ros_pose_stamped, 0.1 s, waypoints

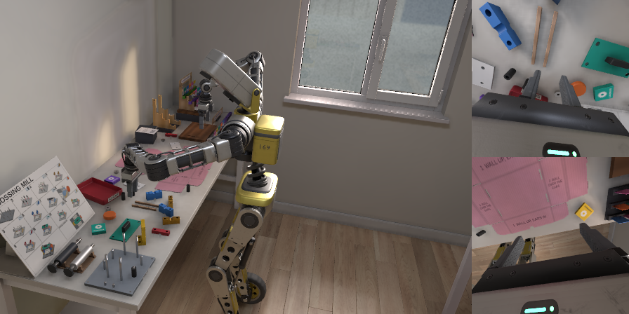R 330 -370 231, 0 0 -100, 0 -100 0, 110. L 489 202 89, 5 0 -100, 1 100 0, 38. Base. Camera -258 1664 1072, 17 -88 -44, -97 -22 6
right_pose: {position: {x: 0.3299, y: -0.3700, z: 0.2309}, orientation: {x: 1.000, y: 0.001, z: 0.001, w: 0.000}}
right_gripper: {position: 0.1100}
left_pose: {position: {x: 0.4891, y: 0.2017, z: 0.0887}, orientation: {x: 0.003, y: 1.000, z: 0.000, w: 0.025}}
left_gripper: {position: 0.0384}
base: {forward: 0.0000, left: 0.0000, turn_left: 0.000}

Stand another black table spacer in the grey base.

right_pose: {position: {x: 0.3304, y: -0.3697, z: 0.2309}, orientation: {x: 1.000, y: 0.001, z: 0.000, w: 0.001}}
left_pose: {position: {x: 0.5195, y: 0.1369, z: 0.0772}, orientation: {x: 0.003, y: 1.000, z: -0.003, w: 0.011}}
